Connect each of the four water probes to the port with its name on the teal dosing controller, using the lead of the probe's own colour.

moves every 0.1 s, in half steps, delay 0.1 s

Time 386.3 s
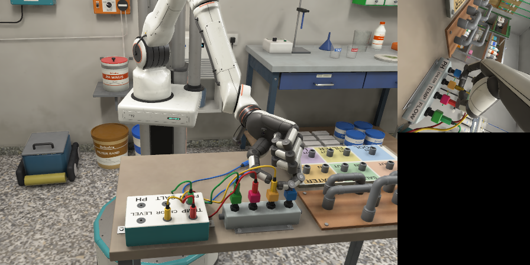C526 R546607412475531408597502474004t527549654i538584659m509563592r485562581l468560574e490503532

Rt498498500i488504497m500498511r501494507l502496508
Rt498500500i493499499m499500508r500497507l501498505
R498492502i497498500m499501505r500499506l500500504
R498488502m500500503r500500503l501500502
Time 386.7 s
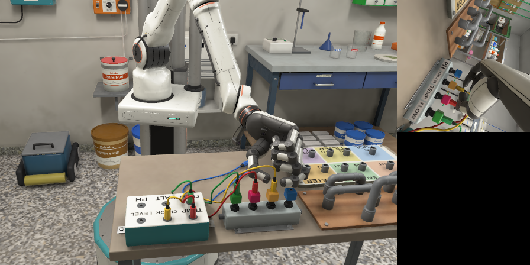C526 R546607412475531408597502475007t525547654i526588657m509562604r486557591l469557581e490502533

R500488504r500500503l501500502
R500490506i500499500m500500501
R499490510l500499502
R499492510
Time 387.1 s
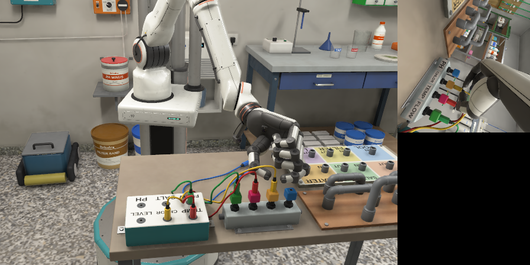C526 R547605413475531408597502475006t525547654i525587657m509561605r486557594l469556583e490501534

Rl501499501
hold
R498498502
hold
R500496506
R503490522500498500500
